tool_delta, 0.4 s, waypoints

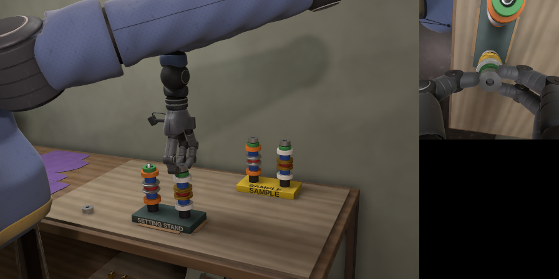R -101 430 1152, -1 100 -1, 33 1 94, 24, tips 0 -25 159, 15 20 159, -15 23 160. Base. Camera 612, -1 29 96, 100 5 0

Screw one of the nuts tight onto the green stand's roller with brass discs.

R498500499499500500505t500497500i500503500m500503500 B500500500
